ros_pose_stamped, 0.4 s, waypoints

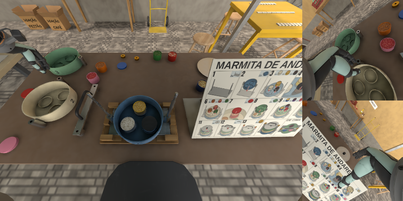R 400 -410 338, -1 0 -100, 99 17 -1, 81, tips 13 -10 103, 18 89 104, 3 90 105. L 538 436 145, -23 -11 -97, -89 -38 25, 20, tips 12 -23 105, 17 -56 105, 3 -56 106. Base. Head 0 43. Camera 220 0 435, 51 0 -86, 0 -100 0
right_pose: {position: {x: 0.3997, y: -0.4098, z: 0.3376}, orientation: {x: -0.646, y: -0.764, z: 0.002, w: 0.002}}
right_gripper: {position: 0.0806}
right_thumb: {thumb_x: 0.0127, thumb_y: -0.0105, thumb_z: 0.1033}
right_index: {index_x: 0.0178, index_y: 0.0891, index_z: 0.1042}
right_middle: {middle_x: 0.0034, middle_y: 0.0897, middle_z: 0.1052}
left_pose: {position: {x: 0.5385, y: 0.4355, z: 0.1453}, orientation: {x: 0.830, y: -0.544, z: -0.064, w: 0.110}}
left_gripper: {position: 0.0203}
left_thumb: {thumb_x: 0.0123, thumb_y: -0.0229, thumb_z: 0.1045}
left_index: {index_x: 0.0175, index_y: -0.0557, index_z: 0.1053}
left_middle: {middle_x: 0.0034, middle_y: -0.0560, middle_z: 0.1055}
base: {forward: 0.0000, left: 0.0000, turn_left: 0.000}
head: {pan: 0.000, tilt: 0.750}

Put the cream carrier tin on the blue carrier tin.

right_pose: {position: {x: 0.3996, y: -0.4097, z: 0.3377}, orientation: {x: -0.646, y: -0.764, z: 0.002, w: 0.003}}
right_thumb: {thumb_x: 0.0126, thumb_y: -0.0103, thumb_z: 0.1033}
right_index: {index_x: 0.0178, index_y: 0.0890, index_z: 0.1043}
right_middle: {middle_x: 0.0034, middle_y: 0.0896, middle_z: 0.1053}
left_pose: {position: {x: 0.5371, y: 0.5216, z: 0.0806}, orientation: {x: 0.885, y: -0.441, z: -0.065, w: 0.134}}
left_gripper: {position: 0.0208}
left_thumb: {thumb_x: 0.0122, thumb_y: -0.0224, thumb_z: 0.1042}
left_index: {index_x: 0.0175, index_y: -0.0558, index_z: 0.1053}
left_middle: {middle_x: 0.0034, middle_y: -0.0561, middle_z: 0.1056}
